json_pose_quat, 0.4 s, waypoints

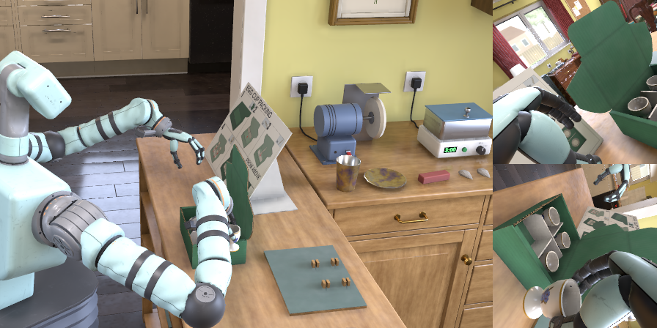R 469 -279 150, 36 -23 -90, 61 79 4, 39, tips 13 14 105, 18 65 105, 3 64 105. L 609 51 163, 1 -41 -91, -60 73 -34, 45, tips 13 -10 104, 18 -68 105, 3 -68 105. Base. Camera -577 -1336 1106, 64 62 -46, 71 -70 5
{"right": {"position": [0.469, -0.279, 0.150], "rotation": [0.213, 0.317, 0.922, -0.053], "gripper": 0.039, "thumb": [0.013, 0.014, 0.105], "index": [0.018, 0.065, 0.105], "middle": [0.003, 0.064, 0.105]}, "left": {"position": [0.609, 0.051, 0.163], "rotation": [0.061, 0.309, -0.927, 0.203], "gripper": 0.045, "thumb": [0.013, -0.010, 0.104], "index": [0.018, -0.068, 0.105], "middle": [0.003, -0.068, 0.105]}, "base": [0.000, 0.000, 0.000]}

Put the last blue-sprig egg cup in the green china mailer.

{"right": {"position": [0.482, -0.158, 0.142], "rotation": [0.219, 0.222, 0.950, -0.005], "gripper": 0.023, "thumb": [0.014, 0.024, 0.102], "index": [0.018, 0.058, 0.104], "middle": [0.004, 0.060, 0.104]}, "left": {"middle": [0.004, -0.068, 0.105]}}
